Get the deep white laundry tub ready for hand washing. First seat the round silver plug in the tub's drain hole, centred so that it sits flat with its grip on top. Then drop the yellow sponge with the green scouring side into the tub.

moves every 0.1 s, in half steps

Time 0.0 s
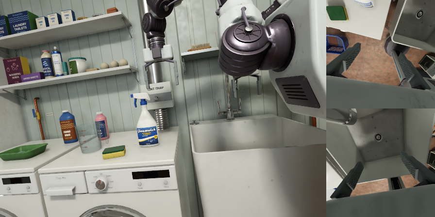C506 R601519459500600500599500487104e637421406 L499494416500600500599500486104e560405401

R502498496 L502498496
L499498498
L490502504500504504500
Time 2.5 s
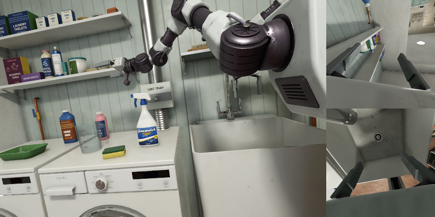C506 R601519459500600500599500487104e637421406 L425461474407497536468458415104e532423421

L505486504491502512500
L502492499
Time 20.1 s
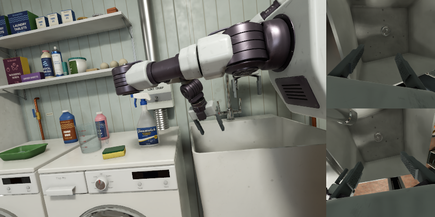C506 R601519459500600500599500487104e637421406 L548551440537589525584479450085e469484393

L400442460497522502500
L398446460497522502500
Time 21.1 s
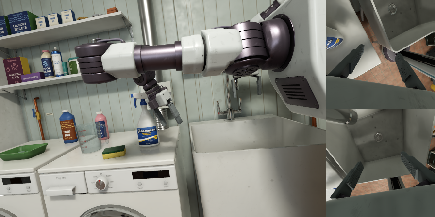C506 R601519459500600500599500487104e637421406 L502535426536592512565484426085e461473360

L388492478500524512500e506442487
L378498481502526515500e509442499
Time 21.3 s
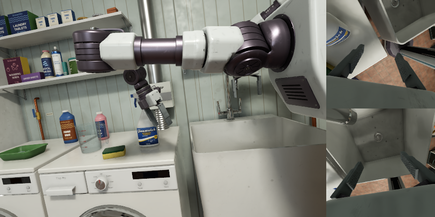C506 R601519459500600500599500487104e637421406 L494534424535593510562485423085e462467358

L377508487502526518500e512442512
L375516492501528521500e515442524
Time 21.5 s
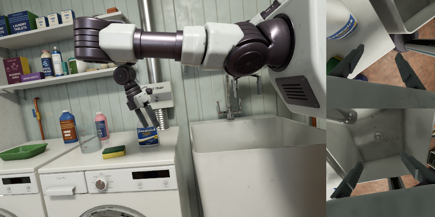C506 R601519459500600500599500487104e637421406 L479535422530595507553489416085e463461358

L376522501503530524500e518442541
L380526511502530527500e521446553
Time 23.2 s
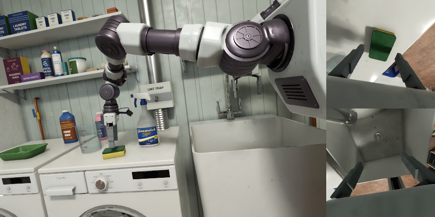C506 R601519459500600500599500487104e637421406 L435551436489599504513505401085e469453383

hold
hold
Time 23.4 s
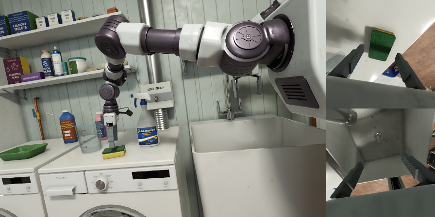C506 R601519459500600500599500487104e637421406 L435551436489599504513505401085e469453382

hold
L499520498
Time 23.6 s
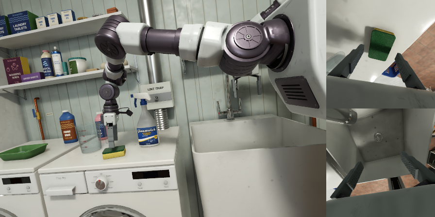C506 R601519459500600500599500487104e637421406 L435551436489599504513505401085e469453382

L497542499
L494554499
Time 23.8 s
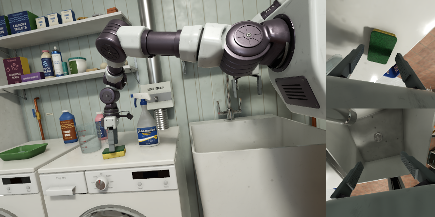C506 R601519459500600500599500487104e637421406 L434556436490599504513505401085e469456383

L496546500
L499536498
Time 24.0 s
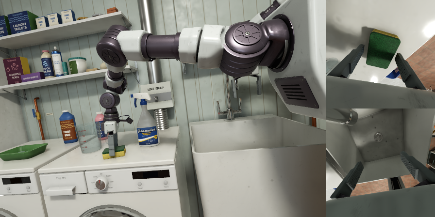C506 R601519459500600500599500487104e637421406 L434561436490599504513505401085e469459385

L501522497
L502508496
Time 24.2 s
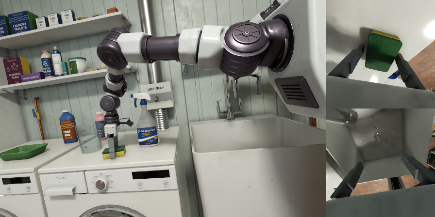C506 R601519459500600500599500487104e637421406 L434563436490599504513505401085e468460386

hold
hold
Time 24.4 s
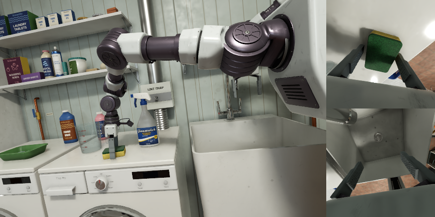C506 R601519459500600500599500487104e637421406 L434563436490599504513505401085e468461386

hold
L502498496500500500460
L502498496500500500460
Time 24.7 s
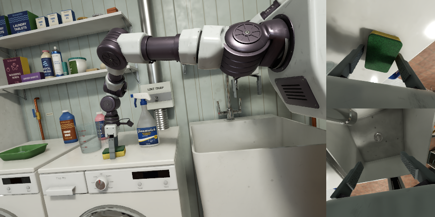C506 R601519459500600500599500487104e637421406 L434563436490599504513505401085e468461386

L502496496500500500460
L502496496500500500461
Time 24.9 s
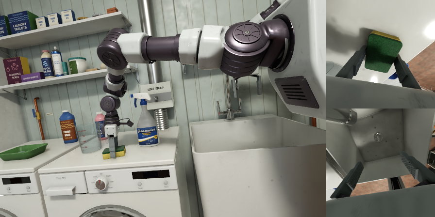C506 R601519459500600500599500487104e637421406 L434563436490599504513505401067e468461386

hold
hold
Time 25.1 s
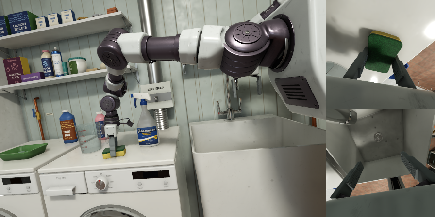C506 R601519459500600500599500487104e637421406 L434563436490599504513505401054e468461386

hold
hold
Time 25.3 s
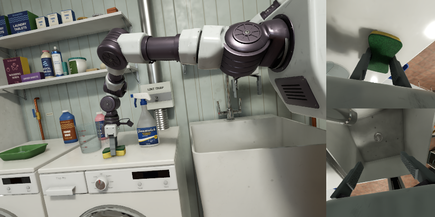C506 R601519459500600500599500487104e637421406 L434563436490599504513505401044e468461386

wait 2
L502496496501500502496
hold
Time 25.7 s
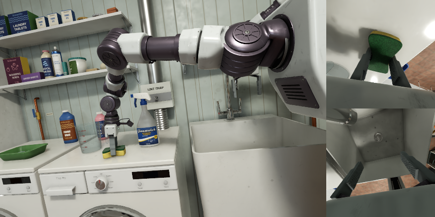C506 R601519459500600500599500487104e637421406 L434563436489599504513505401042e468461386

hold
hold
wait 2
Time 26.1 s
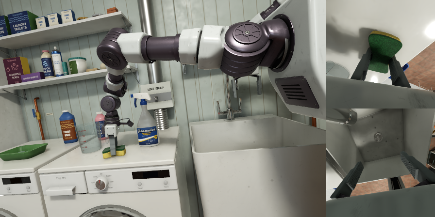C506 R601519459500600500599500487104e637421406 L434563436489599504513505401042e468461385

L519476493500502496500
L539456487499502491500
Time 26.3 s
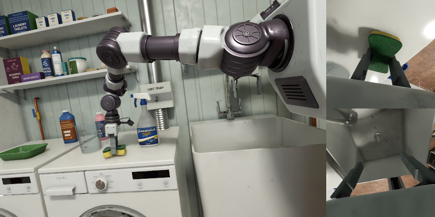C506 R601519459500600500599500487104e637421406 L436561436491600504512505401042e468460385

L567438480500502481500
L590436470502502473500
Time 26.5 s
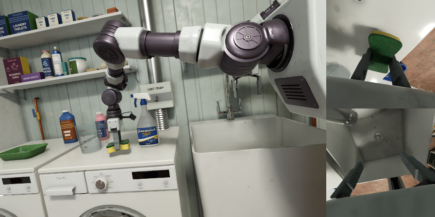C506 R601519459500600500599500487104e637421406 L442555434497600504512504401042e468457381

L606438465502502466500
L614444465504502465500
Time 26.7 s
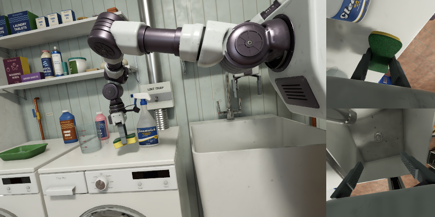C506 R601519459500600500599500487104e637421406 L453550431509599506512505401042e467455375

L621452468504500465500
L626458472505500466500
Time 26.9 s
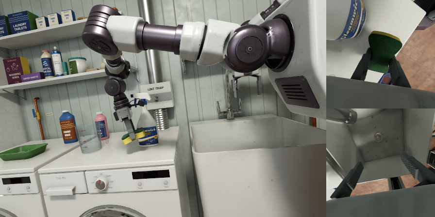C506 R601519459500600500599500487104e637421406 L461546429517598507512505401042e466453368

L628464475505500466500
L628470480505502466500
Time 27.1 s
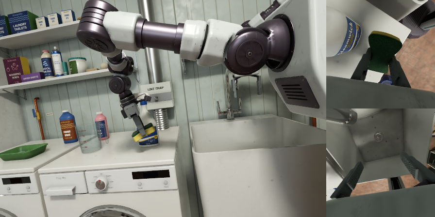C506 R601519459500600500599500487104e637421406 L476542427530595510513506401042e465453363

L630476486505502466500
L629482491506500468500
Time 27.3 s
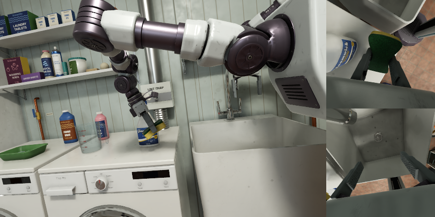C506 R601519459500600500599500487104e637421406 L488540426540591511513506401042e465454359

L631488499505500471500
L630494505507500472500
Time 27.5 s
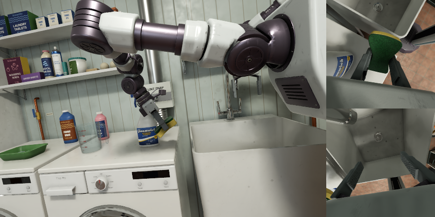C506 R601519459500600500599500487104e637421406 L501539426548587513513507401042e464456356

L629502507507502477500
L627508511508502479500
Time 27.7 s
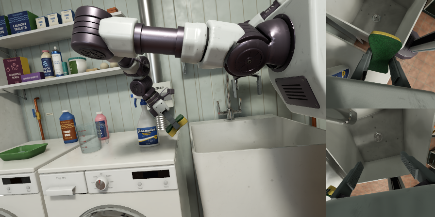C506 R601519459500600500599500487104e637421406 L513540427554583514513509401042e463459356

L626516514506502482500
L623522516504502483500
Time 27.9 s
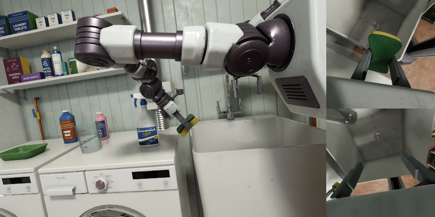C506 R601519459500600500599500487104e637421406 L522541428558580515513509401042e462463359

L621528517503502489500
L617534515502502492500
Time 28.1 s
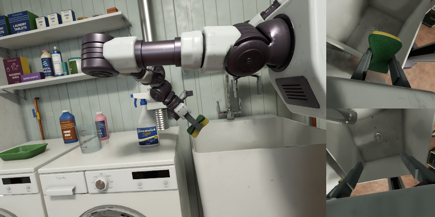C506 R601519459500600500599500487104e637421406 L533544430561578516513510401042e462470365

L614540514501504494500
L611546512499504498500
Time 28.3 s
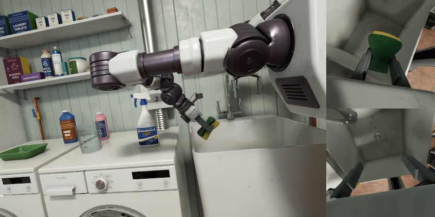C506 R601519459500600500599500487104e637421406 L547549432563576515511509401042e462480372

L605552510498504501500
L603558507496504505500
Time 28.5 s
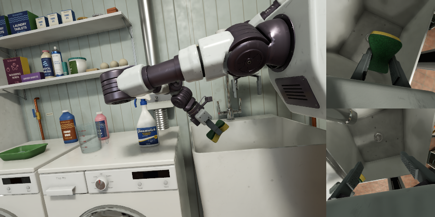C506 R601519459500600500599500487104e637421406 L557554433563577513510509401042e465491381

L594564503496506509500
L584566502495506510500
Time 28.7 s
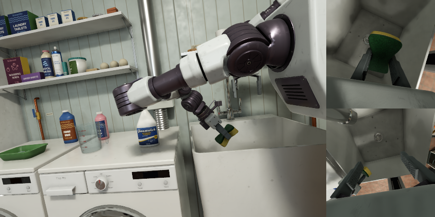C506 R601519459500600500599500487104e637421406 L566561434561579510508507401042e471502391

L566558500495506510500
L547546497495504510500
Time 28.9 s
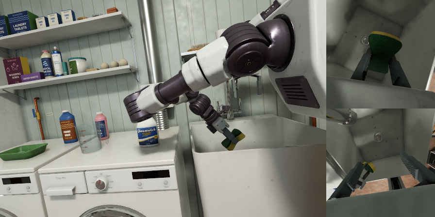C506 R601519459500600500599500487104e637421406 L572567434558581507506505400042e477509398

L525526494
L510510496
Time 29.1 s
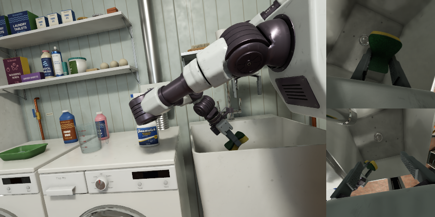C506 R601519459500600500599500487104e637421406 L574569434557582506505504400042e481513401

hold
hold
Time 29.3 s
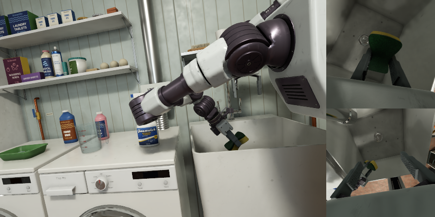C506 R601519459500600500599500487104e637421406 L574569433557582506505504400042e481513401

hold
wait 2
L500500500
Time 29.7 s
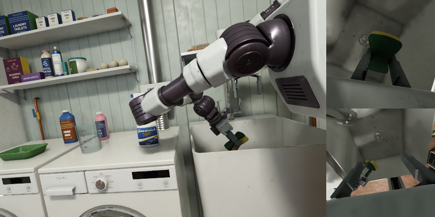C506 R601519459500600500599500487104e637421406 L574569434557582507505504400042e481513401

hold
hold
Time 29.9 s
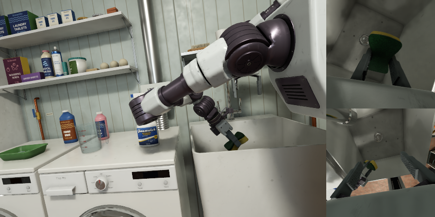C506 R601519459500600500599500487104e637421406 L574569434557582507505504400042e481513401

hold
L502498499500500500540
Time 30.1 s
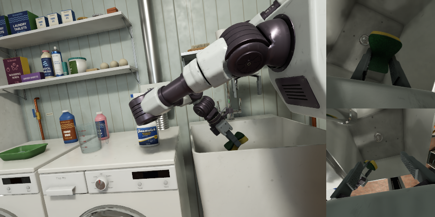C506 R601519459500600500599500487104e637421406 L574569434557582507505504400042e481513401

L502498499500500500540
L502498499500500500538
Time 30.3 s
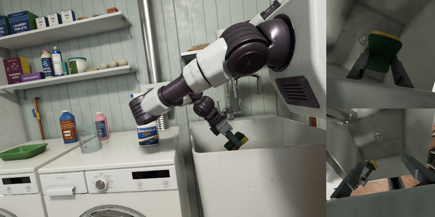C506 R601519459500600500599500487104e637421406 L574569434557582506505504400055e481513401

hold
hold
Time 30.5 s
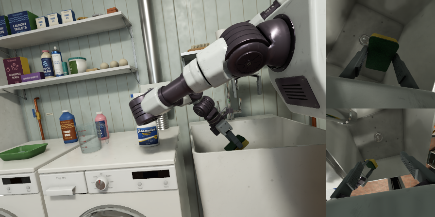C506 R601519459500600500599500487104e637421406 L574569434557582506505504400065e481513401

hold
hold
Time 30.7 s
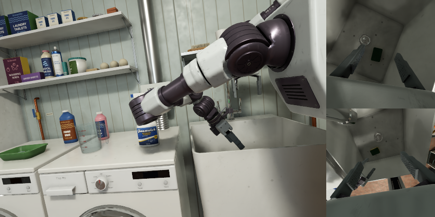C506 R601519459500600500599500487104e637421406 L574569434557582506505504400085e481513401

hold
hold
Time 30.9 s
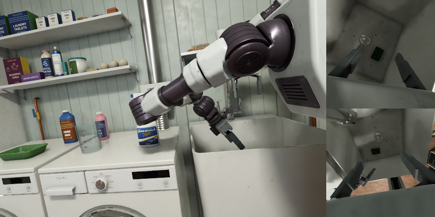C506 R601519459500600500599500487104e637421406 L574569434557582506505504400085e481513401

hold
L501494497
L499474498
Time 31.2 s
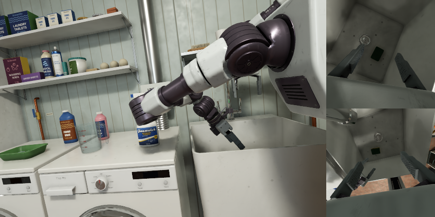C506 R601519459500600500599500487104e637421406 L574569434557582506505504400085e481513401

L497450499
L491430501
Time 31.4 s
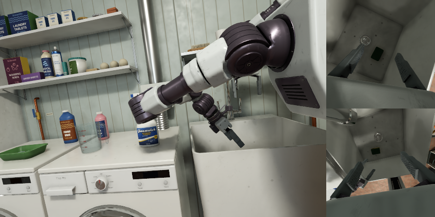C506 R601519459500600500599500487104e637421406 L573565434557582507505504400085e480510402

L487420501
L487426501e490446511
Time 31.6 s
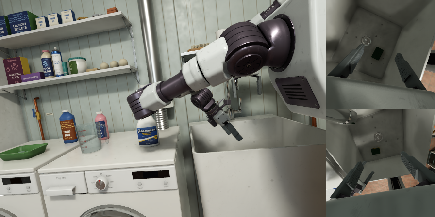C506 R601519459500600500599500487104e637421406 L572557434557582507505505400085e479506403

L489442502e492448510
L496466500e493466504
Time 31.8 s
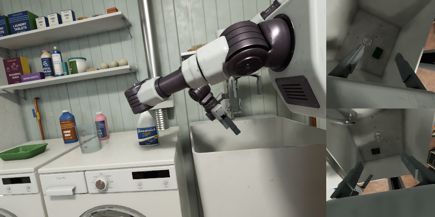C506 R601519459500600500599500487104e637421406 L571551435557582507505504400085e478501404

hold
hold
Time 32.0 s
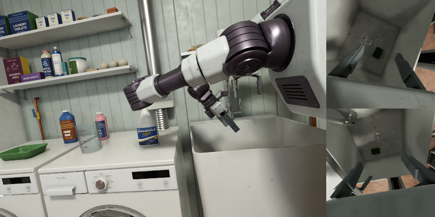C506 R601519459500600500599500487104e637421406 L570550435557582507505504400085e478499404

hold
hold
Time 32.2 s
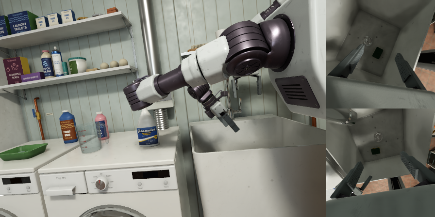C506 R601519459500600500599500487104e637421406 L570550435557582506505504400085e478499404

hold
L502498496
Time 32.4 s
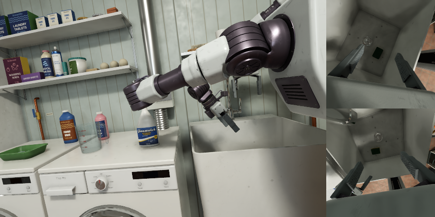C506 R601519459500600500599500487104e637421406 L570550435557582506505504400085e478499404

hold
L502498496
